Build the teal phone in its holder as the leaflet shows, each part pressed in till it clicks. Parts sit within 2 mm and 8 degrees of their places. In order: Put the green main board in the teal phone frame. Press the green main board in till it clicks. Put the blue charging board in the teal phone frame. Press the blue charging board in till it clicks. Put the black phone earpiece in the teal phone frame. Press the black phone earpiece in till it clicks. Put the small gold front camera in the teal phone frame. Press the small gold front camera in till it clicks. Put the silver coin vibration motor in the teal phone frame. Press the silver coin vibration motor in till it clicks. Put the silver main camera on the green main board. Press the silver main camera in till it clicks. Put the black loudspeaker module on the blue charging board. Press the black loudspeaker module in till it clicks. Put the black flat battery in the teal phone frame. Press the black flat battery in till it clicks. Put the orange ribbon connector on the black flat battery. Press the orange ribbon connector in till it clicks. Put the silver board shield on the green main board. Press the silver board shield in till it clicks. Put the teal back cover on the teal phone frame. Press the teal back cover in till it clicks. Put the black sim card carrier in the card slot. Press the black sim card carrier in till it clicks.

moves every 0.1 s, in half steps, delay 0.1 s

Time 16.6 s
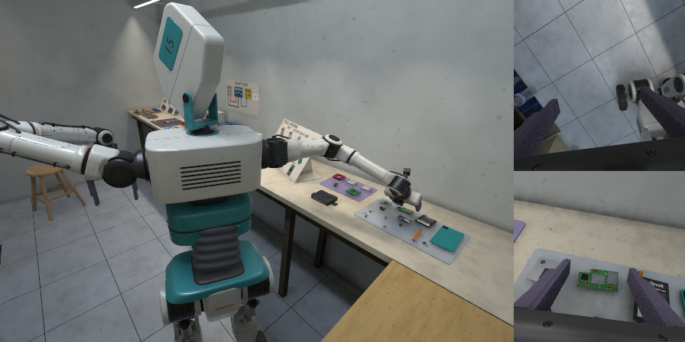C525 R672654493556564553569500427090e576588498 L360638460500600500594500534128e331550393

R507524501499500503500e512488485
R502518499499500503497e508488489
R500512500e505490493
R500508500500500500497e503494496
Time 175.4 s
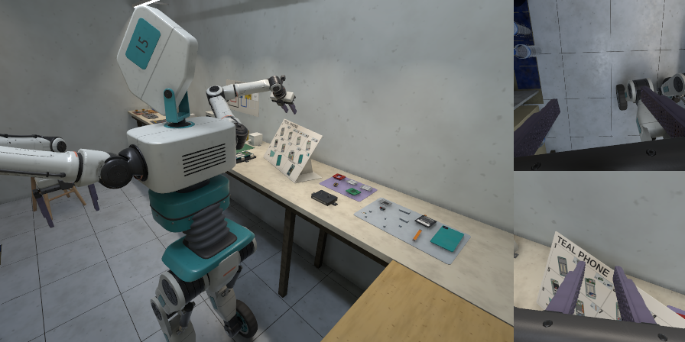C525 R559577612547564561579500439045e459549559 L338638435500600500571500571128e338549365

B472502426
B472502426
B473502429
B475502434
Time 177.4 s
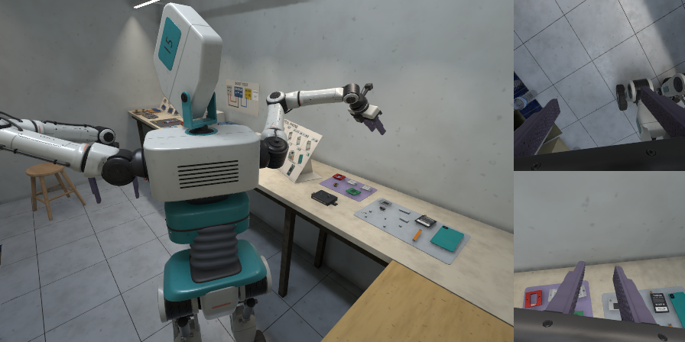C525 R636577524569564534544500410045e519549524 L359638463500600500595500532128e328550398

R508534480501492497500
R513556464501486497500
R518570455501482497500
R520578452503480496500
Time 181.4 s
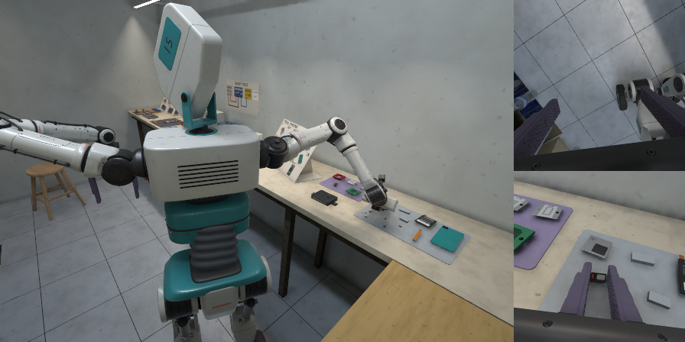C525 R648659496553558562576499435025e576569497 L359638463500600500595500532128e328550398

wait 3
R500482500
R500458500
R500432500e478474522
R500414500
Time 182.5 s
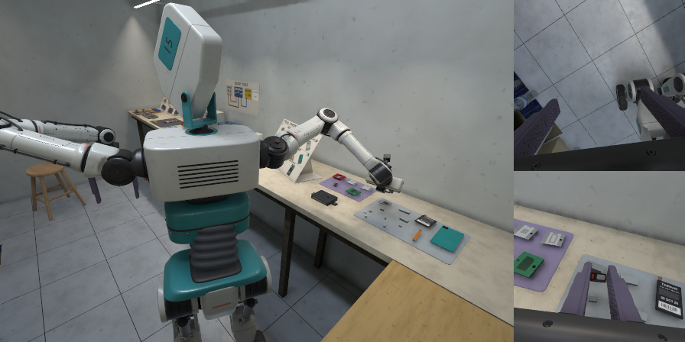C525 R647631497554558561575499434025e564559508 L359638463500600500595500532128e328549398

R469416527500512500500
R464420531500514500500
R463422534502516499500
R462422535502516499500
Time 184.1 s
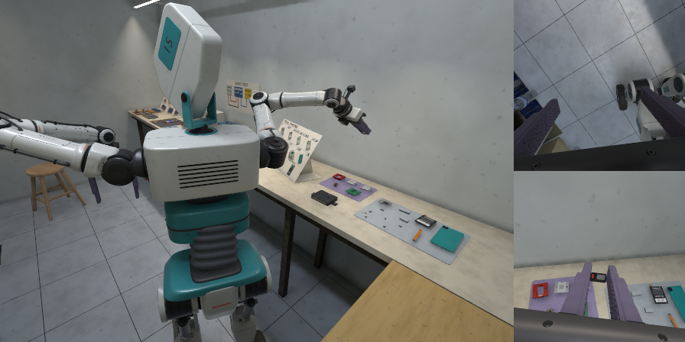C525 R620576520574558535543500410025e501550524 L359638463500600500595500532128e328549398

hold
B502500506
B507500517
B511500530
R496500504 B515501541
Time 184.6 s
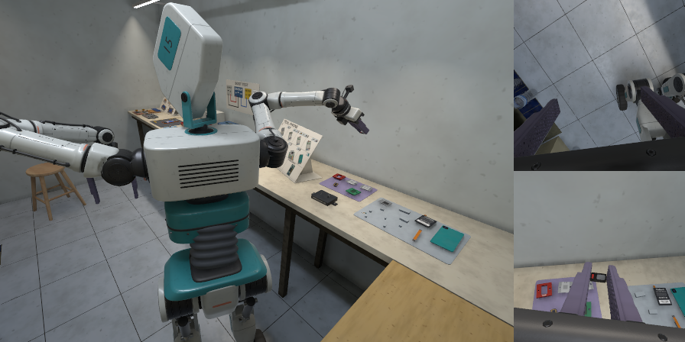C525 R616577527572558538547500412025e495549528 L357638461500600500593500536128e329549394

L499500498 B519501551
R496500502 B523501559
B525501566
R499500503 B526502571
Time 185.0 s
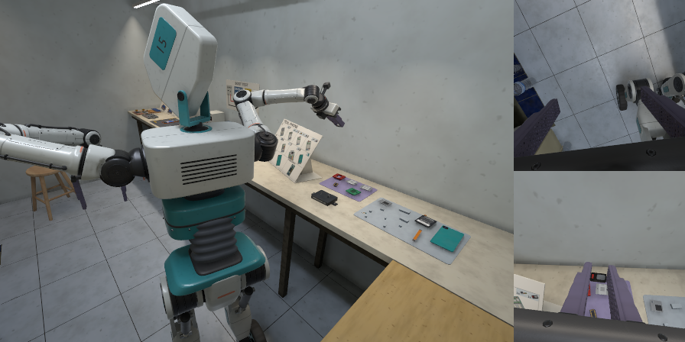C525 R592577561565558550561500421025e471550542 L348638452500600500586500551128e332550379

L499500498 B527502574
B528502574
B527502573
B526502570
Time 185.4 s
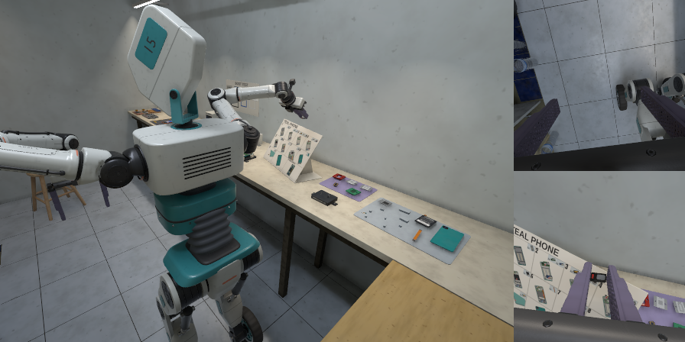C525 R551577599552558563577500437025e438550552 L339638436500600500572500569128e340550362

B524501565
R499500498501498502500 B521501558
R502500499 B518501549
B514501539
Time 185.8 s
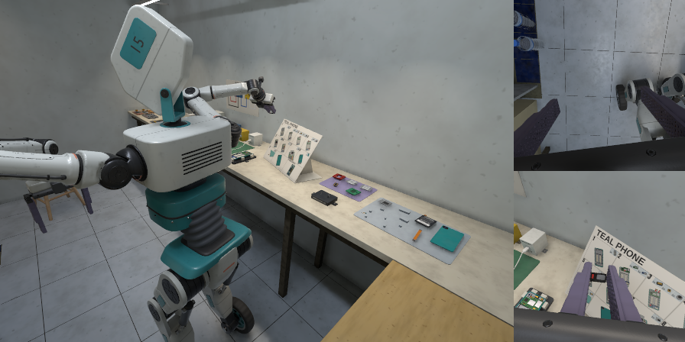C525 R510577622538558572588500453025e410550555 L334638422500600500557500582128e349550350

L500500500 B510500527
R502500499 B506500515
R506502499 L501500502
hold
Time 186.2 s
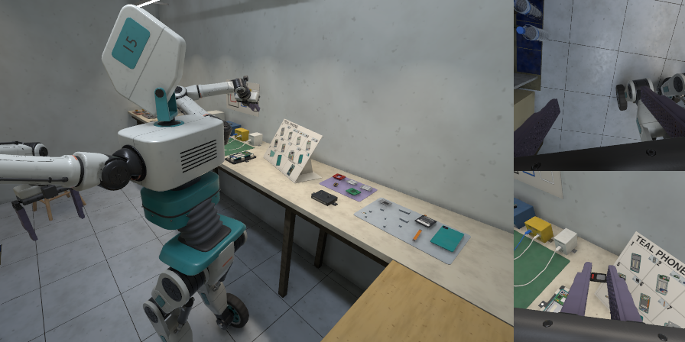C525 R494577629533558575592500460025e402549555 L333638417500600500551500586128e352550347

R502500499
hold
hold
R510514506498496501500
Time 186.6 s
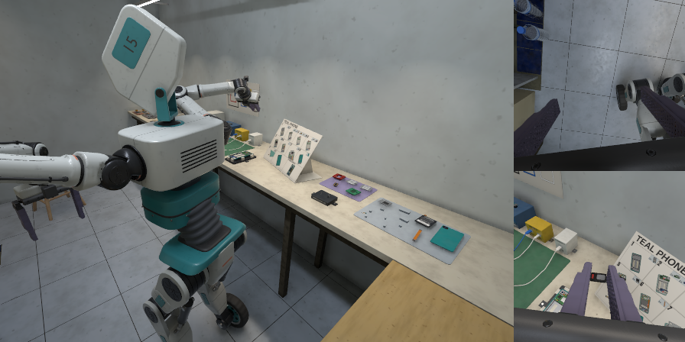C525 R495577628532558575592500460025e403549555 L333638417500600500552500586128e352550347

R521534514498490501500
R515560521504484498500
R505580527509484495500
R487584531513496495500
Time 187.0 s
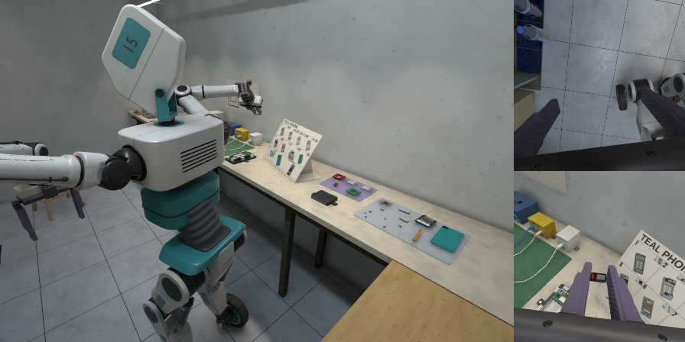C525 R498587632526557578595500468025e408551562 L333638417500600500551500586128e352550347

R471582532515510495500
R458578523513518495500e436582463
R451576514512524496500e432572440
R445572503505526497500
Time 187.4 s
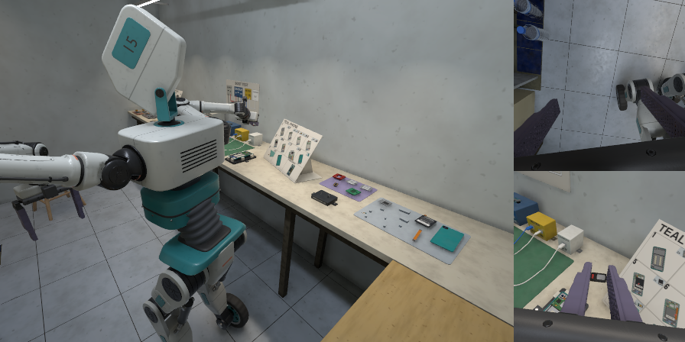C525 R491605638535547581592500461025e396569555 L333638417500600500551500586128e352549347

R439572495500526500500
R435570486496526502500
R433566478495526503500e478448444
R433562473492524506500
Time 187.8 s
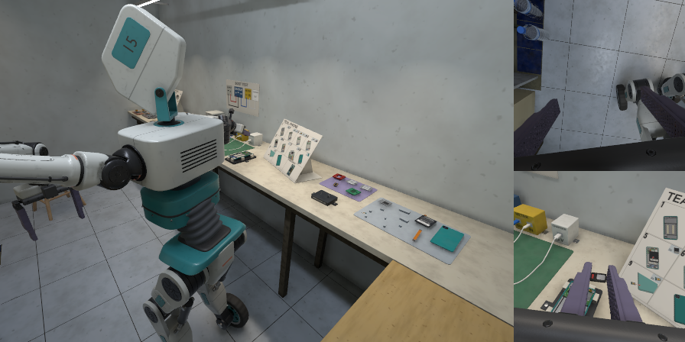C525 R477621637550547572582500443025e387568540 L333638417500600500551500586128e351549347

R431562470490522507500
R432562467488522508500
R435560468489520510500
R457550477493514508500
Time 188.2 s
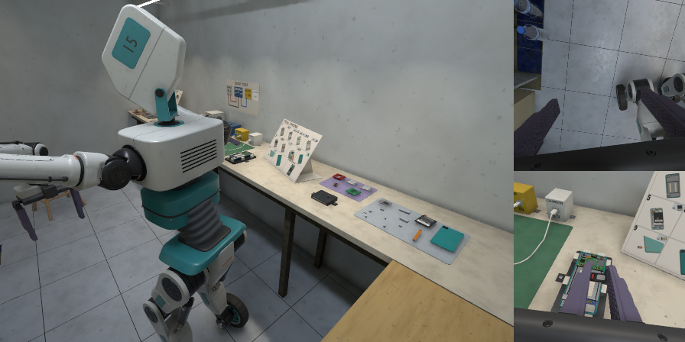C525 R462635630559555560571500430025e392551539 L333638417500600500551500586128e351549347

R482540487
R497522495
R500508500498500501500
hold
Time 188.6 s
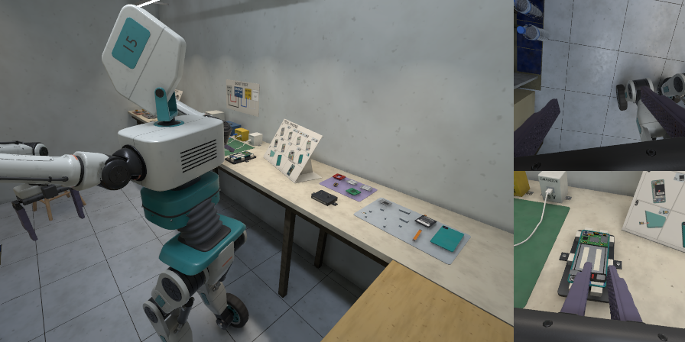C525 R457642628560557556568500427025e392552541 L333638417500600500551500586128e352549347

hold
hold
hold
R502498499
hold
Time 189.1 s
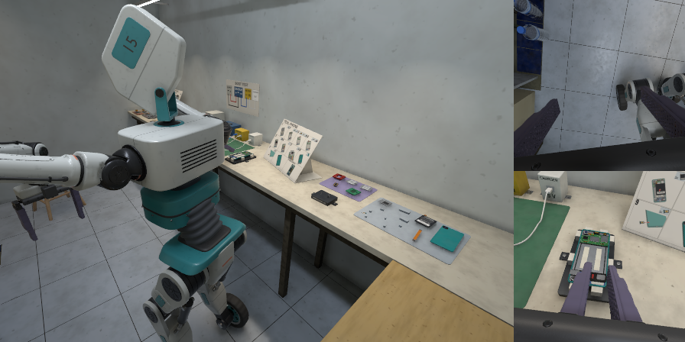C525 R458642628560558555568500427025e392552541 L333638417500600500551500586128e351549347

hold
hold
R518530513500504500500
R531558522500506500500
R524550517500504500500
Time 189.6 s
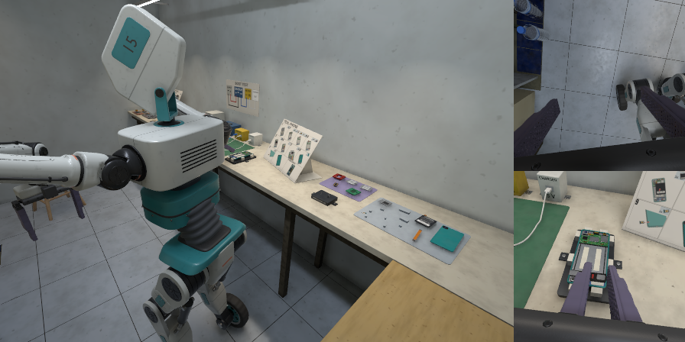C525 R460646629561558554566500425025e393558546 L333638417500600500551500586128e352550347

R507524505
R499512498
R497514499
R498512501
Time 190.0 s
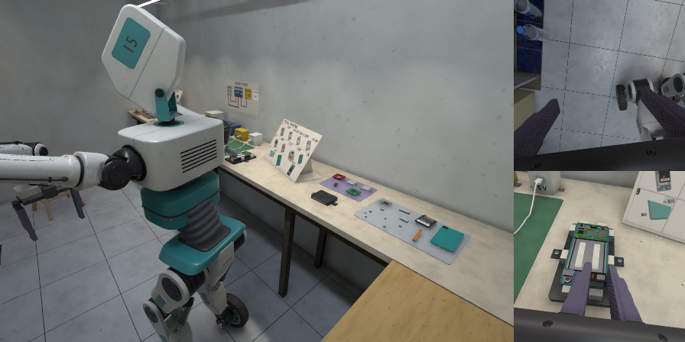C525 R462652631562558554566500425025e392562548 L333638417500600500551500586128e352550347

R500508500
R500504500
R500504500500500500506
R500502500
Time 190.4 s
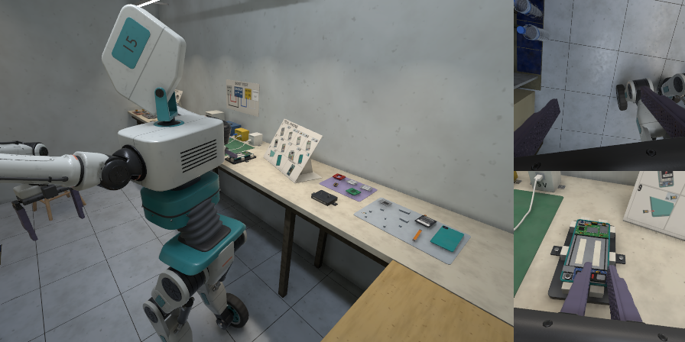C525 R462654631562558554566500425025e392564548 L333638417500600500551500586128e351549347

hold
hold
hold
hold
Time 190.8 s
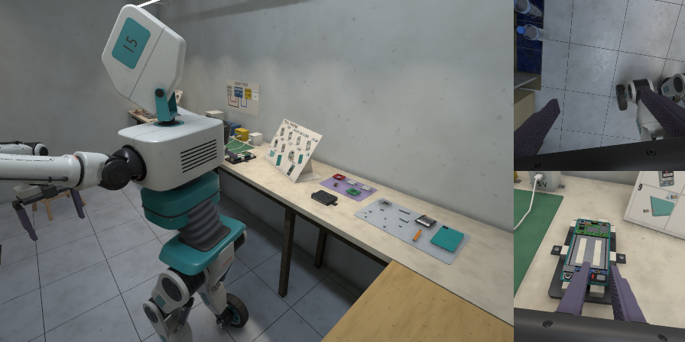C525 R462654631562558554566500425031e392564548 L333638417500600500551500586128e351549347

R500492500
R500486500500500500478
hold
R500498500
hold
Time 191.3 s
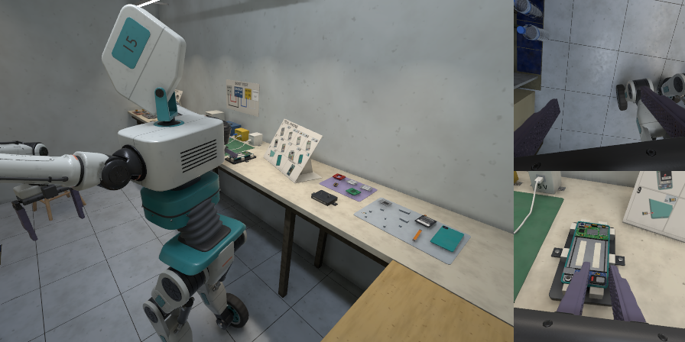C525 R462652631562558554566500425010e392562548 L333638417500600500551500586128e352549347

R500500500500500500493
hold
hold
R500502500
R500504500
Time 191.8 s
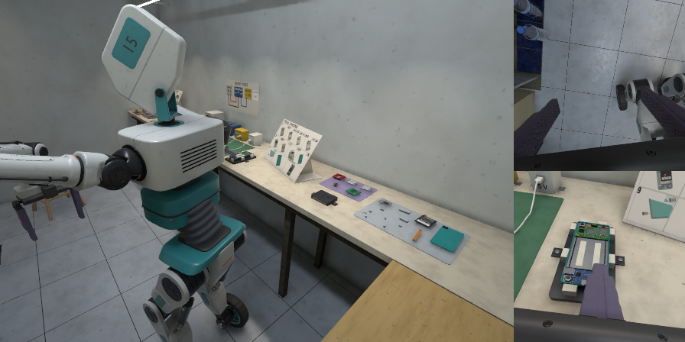C525 R462652631562558554566500425000e392562548 L333638417500600500551500586128e352549347

R500504500
R500504500
R500508500
R499510498
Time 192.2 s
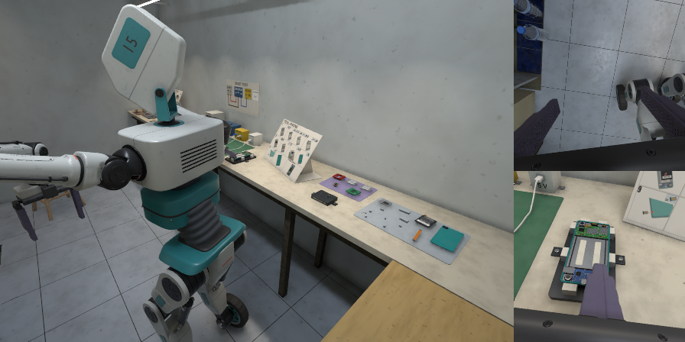C525 R462653631562558554566500425000e392563548 L333638417500600500551500586128e352549347

R499512498e497512499
R497516499e494516496
R497520499
R497522499
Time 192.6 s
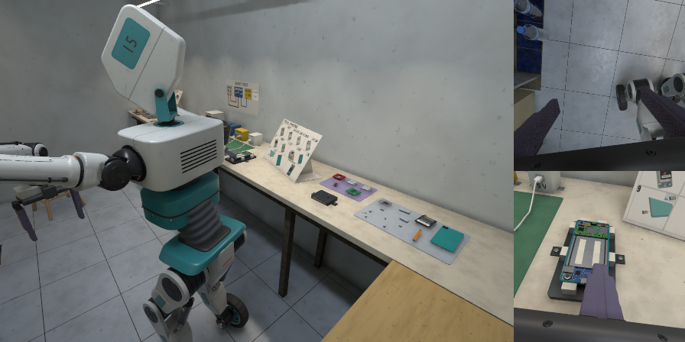C525 R462654631562556554566500424000e391566547 L333638417500600500551500586128e351549347

hold
hold
hold
R500502500
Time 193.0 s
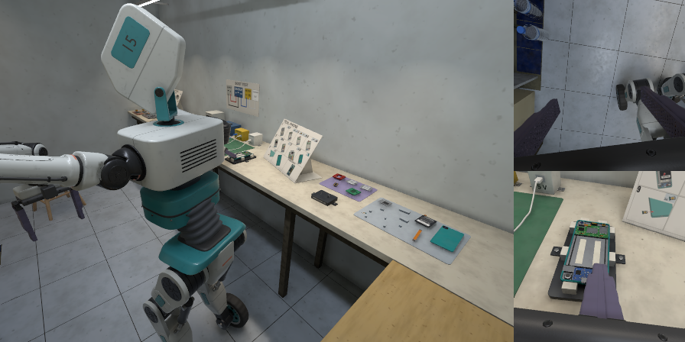C525 R462654631563556554565500424000e391566547 L333639416500600500551500586128e351549347

R500478500496500504540
R504440500496502502540
R506410495498500501540
R515410477497502504540
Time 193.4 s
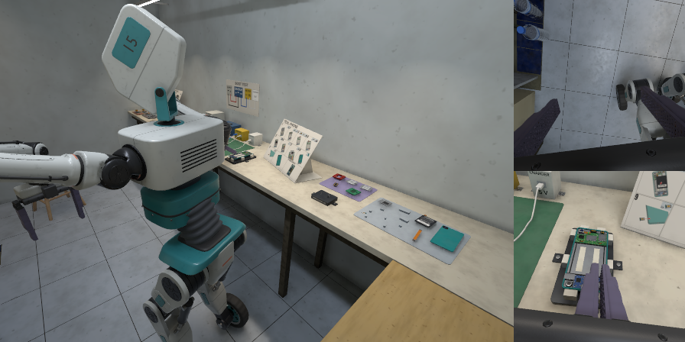C525 R462642630562558553566500424026e394552546 L333638417500600500551500586128e351549347

R527420460495504507540
R538430447491504509534
R545438439489504510500
R547446434490506512500
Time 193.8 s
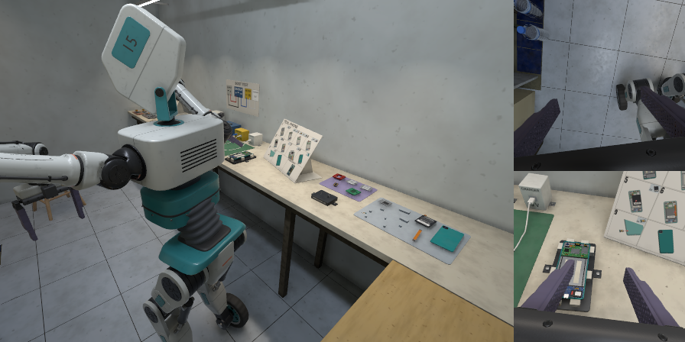C525 R470626619558565548564500423078e406529539 L333638417500600500551500586128e351549347

R547452434490506512500e572420457
R536466448493504508500e560442463
R523480466496502504500e546462477
R512492483496502502500e524482490
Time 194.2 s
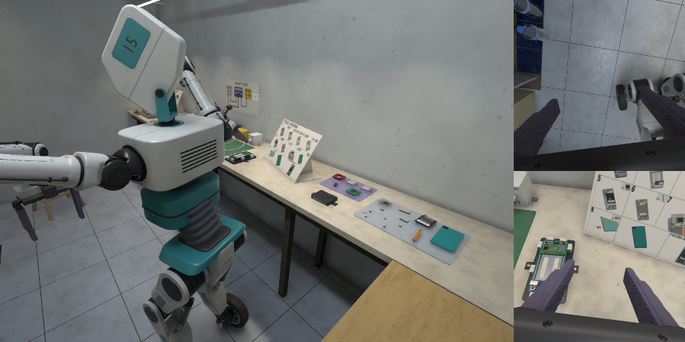C525 R478618607555572544562500422078e419515531 L333638417500600500551500586128e352550347

R504498496
hold
hold
B499500499
B497500493
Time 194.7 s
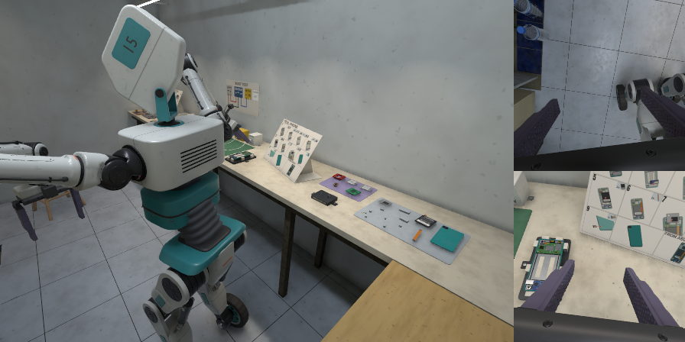C525 R478618607555572543561500421078e421514531 L333638417500600500552500586128e352550347

B494500483
B489500471
R502500499 L501500502 B485501460
R504500498 B481501449
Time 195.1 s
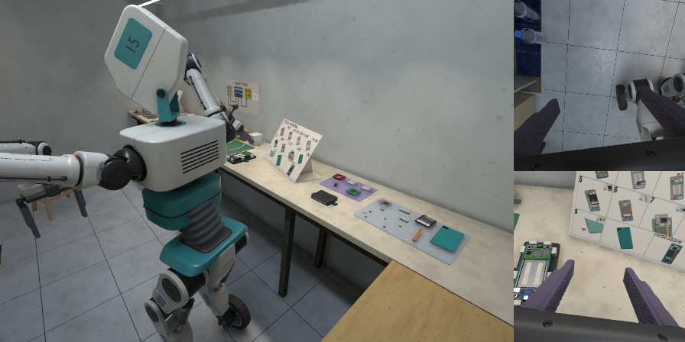C525 R492618602558572539556500417078e431514530 L334638422500600500557500582128e347549352

B478501441
B476501434
R502500499 L501498502 B474502429
R502500499500502500500 B472502426
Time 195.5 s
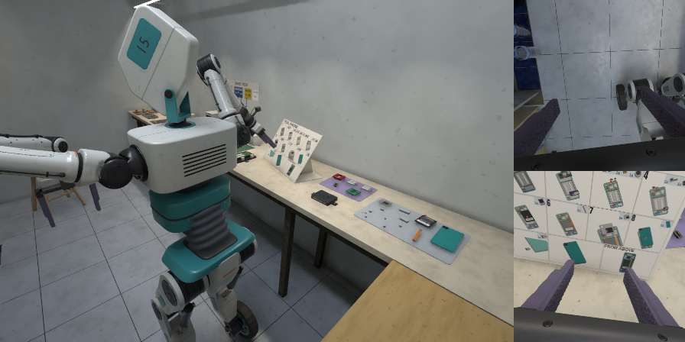C525 R528618582564572527539500408078e456514523 L339638436500600500572500570128e337549366

B472502426
L500500500 B473502427
B474502430
B476501435
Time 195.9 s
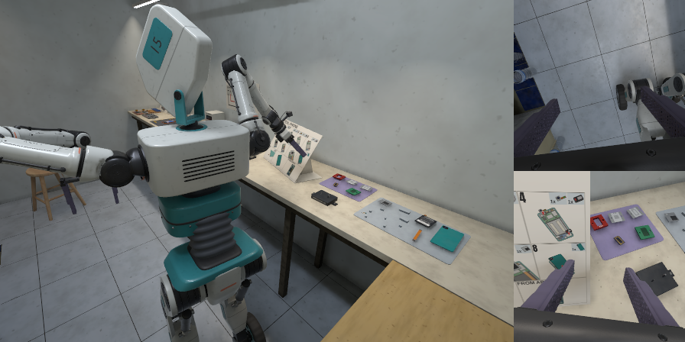C525 R566618550568572511516500401078e482514509 L348638452500600500586500551128e331549384

B479501442
B482501450
B485501460
R498498501 B489500472
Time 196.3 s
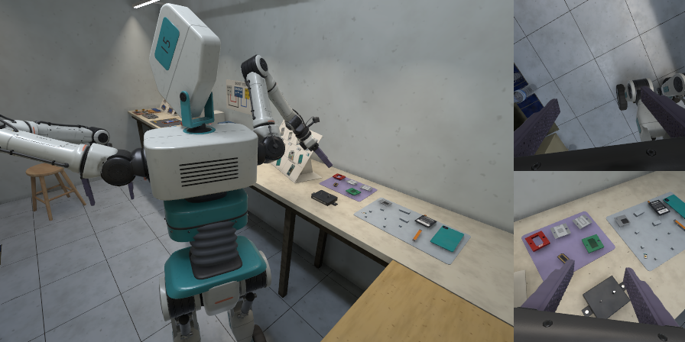C525 R589618521569572499499500400078e498514496 L357638461500600500593500536128e329549396

L499500498 B494500484
R497500504500498500500
hold
hold
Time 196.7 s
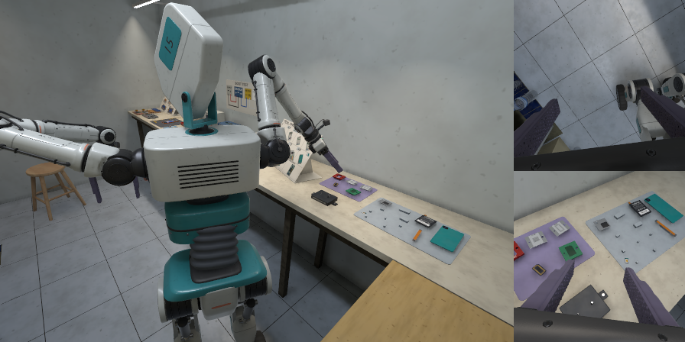C525 R593617513569572497496500400078e500514493 L359638463500600500595500532128e328549398

hold
R520498490500496500500
R542496481501492497500
R568498470500486496500
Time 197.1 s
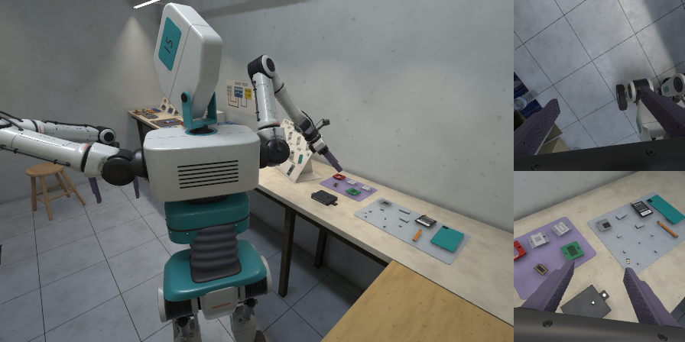C525 R596617512569572499498500400078e501515495 L359638463500600500595500532128e328550398

R588498462499482494500
R596500459501482493500e528576591
R596500459501480493500e559578582
R597502458501480493500e588572563
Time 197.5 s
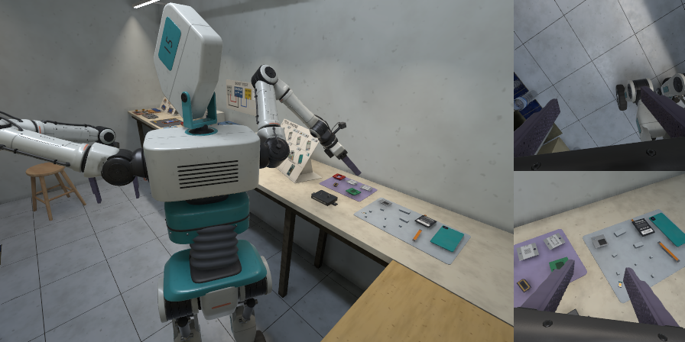C525 R615617504571569508511500401078e509528512 L359638463500600500595500532128e328550398

R596508456501480493500e610562541
R597512458503480492500e622552519
R596516456503482492500e625548500
R595522457503482492500e625544482
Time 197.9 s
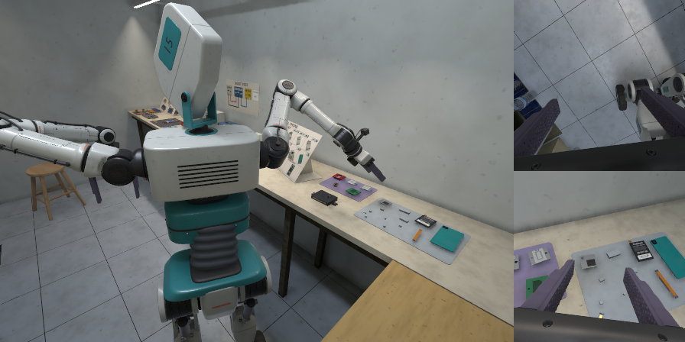C525 R636620494572566520526501404078e536540516 L359638463500600500595500532128e328550398

R593526458503480492500e622546467
R591530459501482493500e614548456
R589534459501482493500e607552446
R588538460504482494500
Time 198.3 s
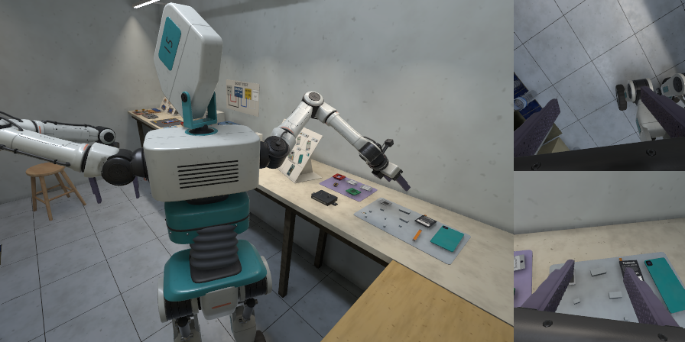C525 R657626484571563531540500408078e562551506 L359638463500600500595500532128e328550398

R588542460504484494500
R588544460504484494500
R580552464504484494500
R562570471503488496500
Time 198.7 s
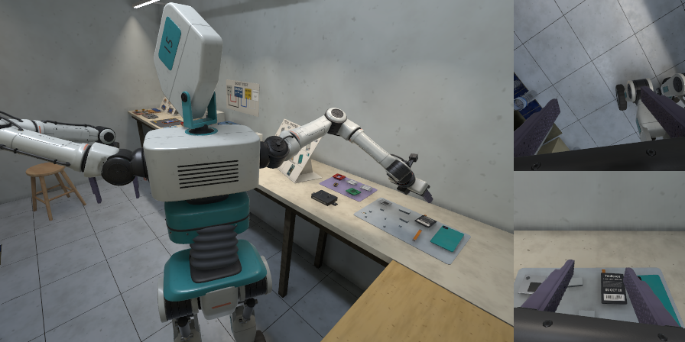C525 R676635475569559542552500415078e580566489 L359638463500600500595500532128e328550398

R544582480503492496500
R523570493
R506550499
R501524502
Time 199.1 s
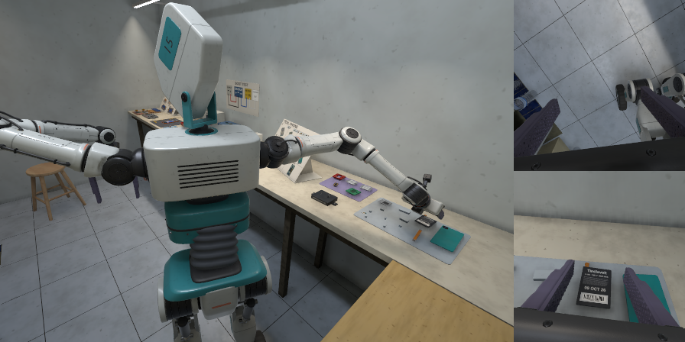C525 R684651471567558547557500418078e586576479 L359638463500600500595500532128e328549398

hold
hold
R501500502
hold
hold
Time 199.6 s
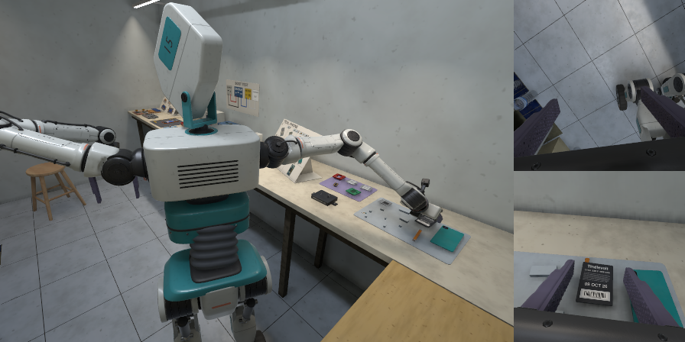C525 R684653472567557546557500418078e586576479 L359638463500600500595500532128e328549398

R499500503
hold
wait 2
R504514503500498500497
R506524504
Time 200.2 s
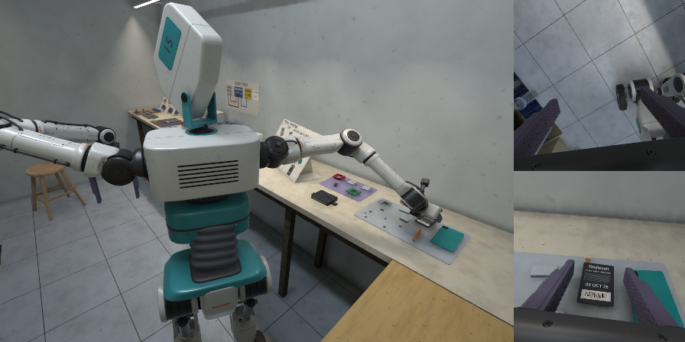C525 R684653472567557547557500418078e586577478 L359638463500600500595500532128e328549398

R505524502
R500518500
R498512501500500500497
R500508500
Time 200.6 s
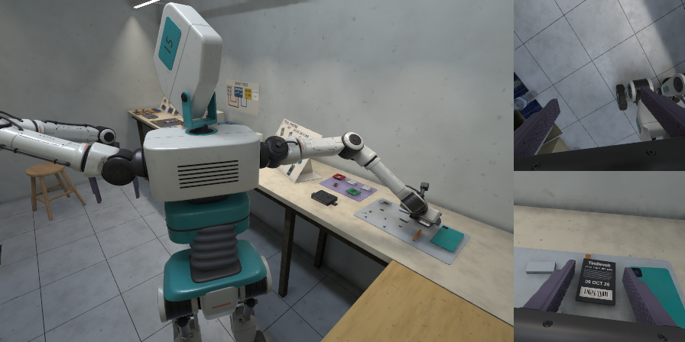C525 R684658472567557547557500418072e587579476 L359638463500600500595500532128e328549398

R500506500500500500497
R500502500
hold
R500500500500500500497
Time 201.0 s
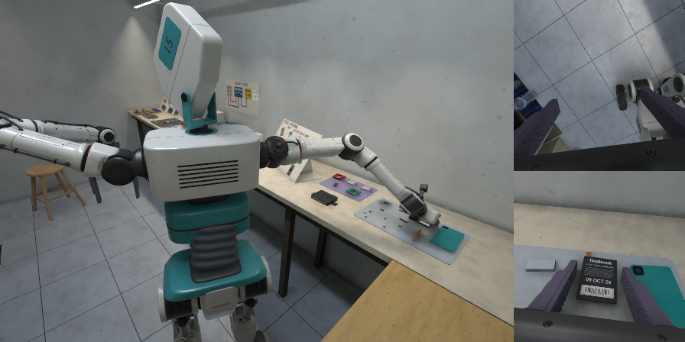C525 R684659473567557547558500418069e587579476 L359638463500600500595500532128e328549398

hold
R500500500500500500497
hold
R500500500500500500497
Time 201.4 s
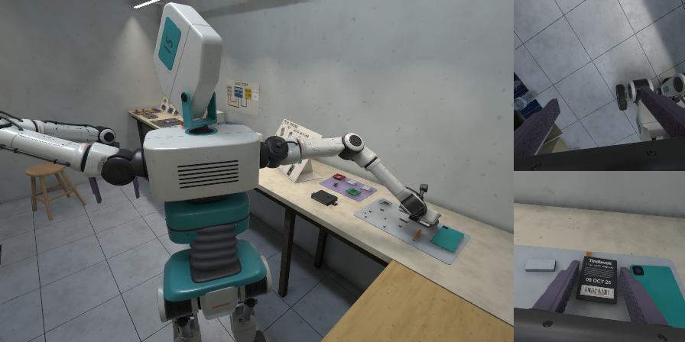C525 R684659473567557547558500418063e587579476 L359638463500600500595500532128e328549398

hold
R500500500500500500497
hold
R500500500500500500497
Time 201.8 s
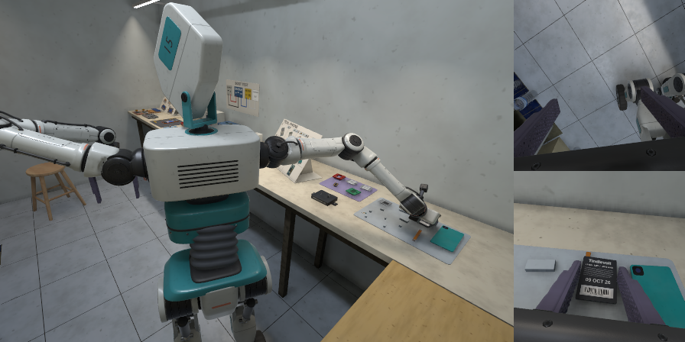C525 R684659473567557547558500418058e587579476 L359638463500600500595500532128e328549398

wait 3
R500480500
R500454500
R496424502
R491408505500502500500
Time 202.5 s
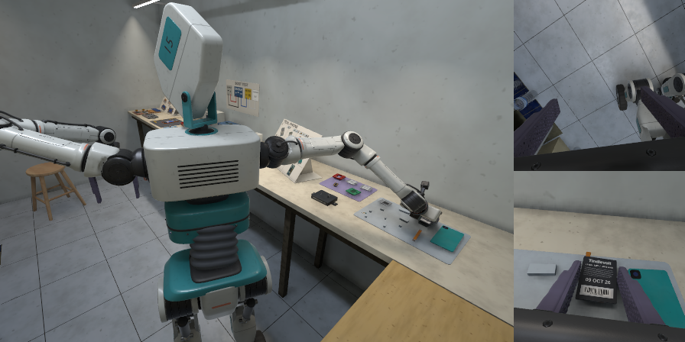C525 R684652472567557547557500418058e585575480 L359638463500600500595500532128e328549398

R469414518498506501500
R443430529499510503500
R427442537499512503500
R420452541497514504500
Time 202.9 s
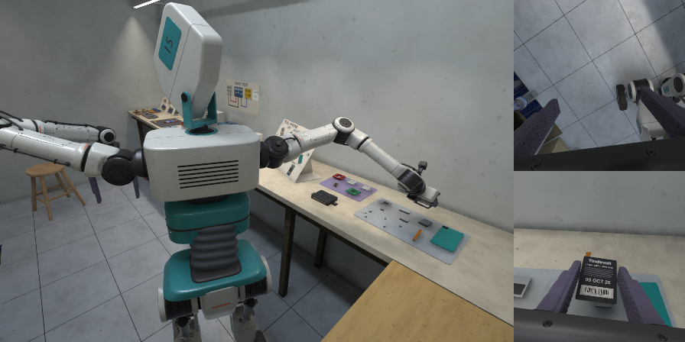C525 R675634477569558543553500415058e575561495 L359638463500600500595500532128e328549398

R418458541498514505500
R415460541498514505500e411436558
R413464541498514505500e403438551
R413466544498516505500
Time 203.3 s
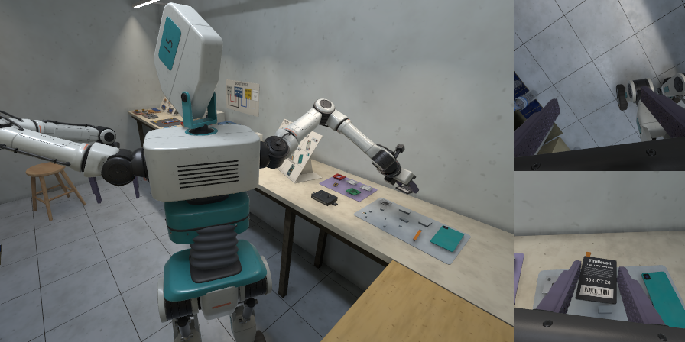C525 R657624486572561534542500409058e555547509 L359638463500600500595500532128e328549398

R413468544498516505500
R412472542498514505500
R410476543498514505500e378462519
R409480546498516505500e372460504
